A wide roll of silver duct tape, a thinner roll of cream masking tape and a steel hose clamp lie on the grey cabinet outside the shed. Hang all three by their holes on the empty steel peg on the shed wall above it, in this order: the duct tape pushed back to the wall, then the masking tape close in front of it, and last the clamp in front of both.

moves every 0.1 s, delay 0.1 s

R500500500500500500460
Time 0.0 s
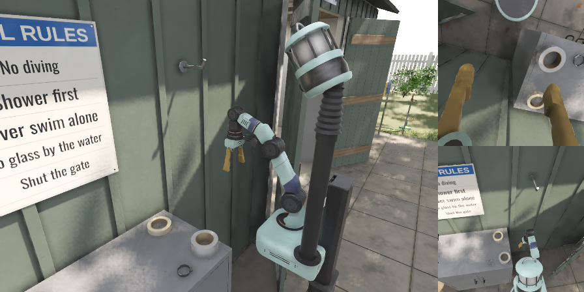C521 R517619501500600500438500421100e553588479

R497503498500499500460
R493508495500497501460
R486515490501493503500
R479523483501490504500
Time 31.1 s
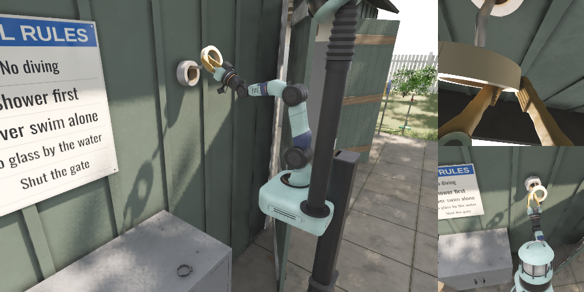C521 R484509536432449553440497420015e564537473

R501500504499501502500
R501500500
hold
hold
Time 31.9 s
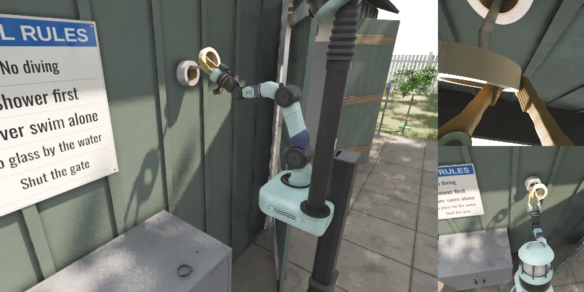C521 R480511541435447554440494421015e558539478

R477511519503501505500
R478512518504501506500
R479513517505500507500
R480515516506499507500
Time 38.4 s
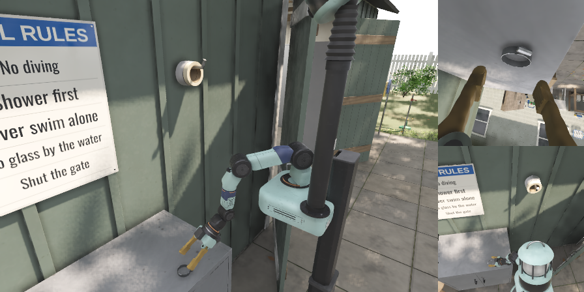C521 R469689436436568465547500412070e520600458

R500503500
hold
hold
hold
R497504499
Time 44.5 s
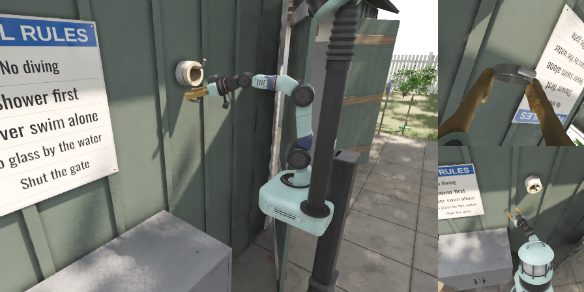C521 R472537506410524536467515407046e571536467

R519453533503511510500
R519455535503511510500
R519457538503511511500
R518460543502511512500
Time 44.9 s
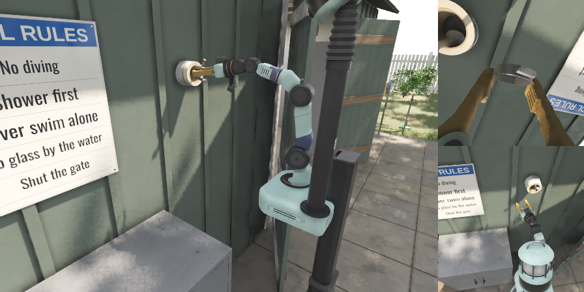C521 R480517519414511549452512413046e569536469

R516465547502511512500
R512473551502511512500
R508481551501510512500
R504489542500507510500
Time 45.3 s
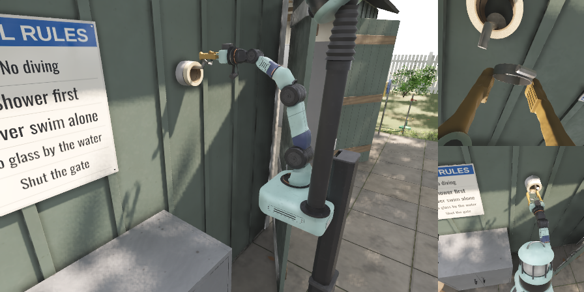C521 R486504539421496561438505421046e561538477

R502495530500505507500
R501498516500503504500
R501500505
hold
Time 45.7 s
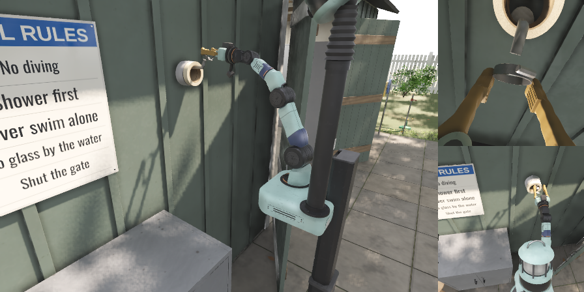C521 R486502550426490566434499425046e558541482

hold
hold
R496504504500500501500
R493508507500500502500
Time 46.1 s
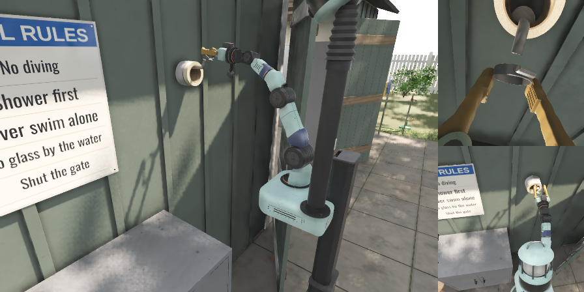C521 R487502549426489566434499425046e558541482

R492511508500500503500
R492513508500501503500
R493513507500501503500
R493514506500501504500
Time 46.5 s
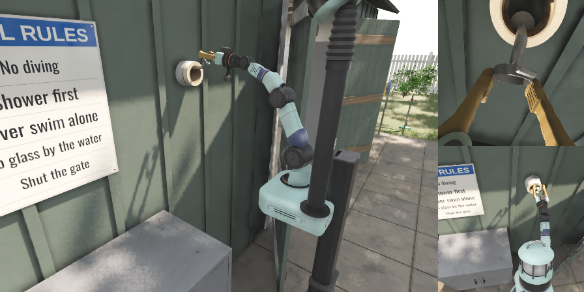C521 R483507553427486567433496426046e557541482

R493514506500501505500
R494514507501502506500
R494512508502502509500
R493510507504501512500
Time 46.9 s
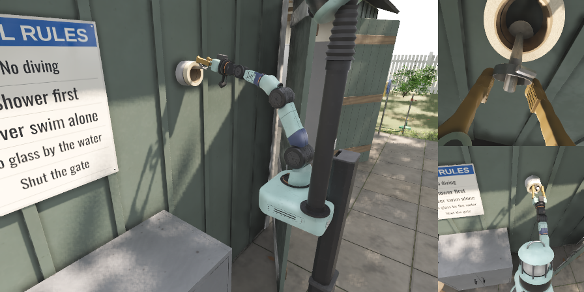C521 R480513555430480568432491427046e556541482

R492508507505501515500
R492506506506501517500
R494505506506502517500
R496505505506502515500
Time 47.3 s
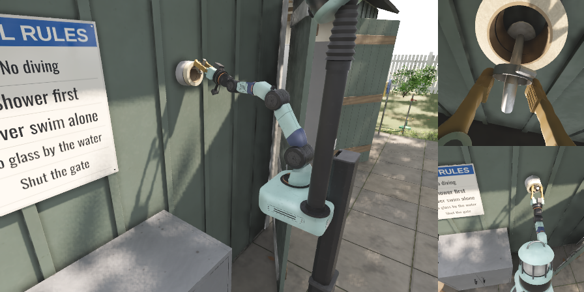C521 R477516558438460567434481427046e551545486

R498505503505501512500
R499504502504501508500
R500502501502500504500
R501500500501500502500
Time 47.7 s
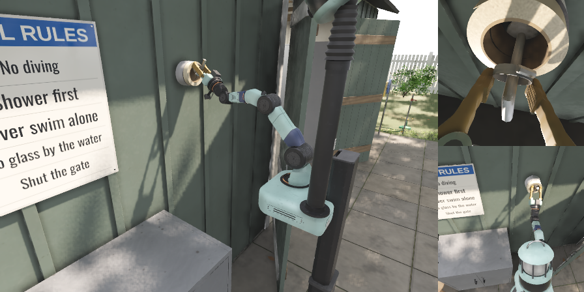C521 R475518560446447565436476427046e546549489

hold
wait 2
R500500500500500500524
hold
hold
